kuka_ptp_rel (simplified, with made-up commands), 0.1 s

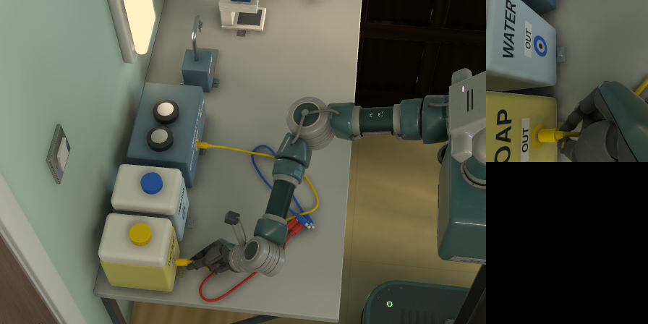R joints 76 6 -98 84 -148 88 35, 633 100 49, 86 32 -40, -1 -77 -64, 0, tips 12 42 122, 16 54 124, 6 44 68, -10 40 61, -21 40 55. Torso joints 631. Base. Camera 333 853 1736, 11 -52 -85, -99 -14 -4

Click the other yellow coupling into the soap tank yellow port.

SET_thumb({thumb_x 0.0, thumb_y -2.1, thumb_z 1.0})
SET_index({index_x 0.0, index_y 1.2, index_z 1.0})
